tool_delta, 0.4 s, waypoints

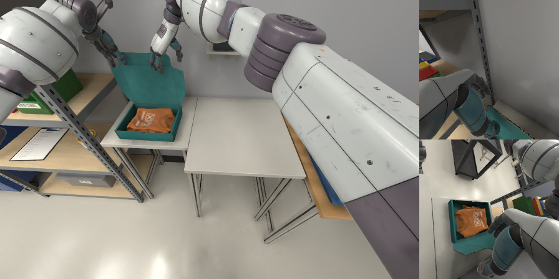R -179 292 722, -1 89 45, -80 26 -54, 79, tips 21 9 153, 30 108 154, 6 108 155. L -423 279 755, 24 92 29, 78 0 -63, 74, tips 21 -11 153, 30 -105 154, 6 -105 154. Base. Head 0 48. Camera 583, 0 74 67, 100 0 0

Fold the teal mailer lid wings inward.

R502501504500500500501t500500500i500500500m500500500 L499500504500500500501t500500500i500501500m500501500 B500500500
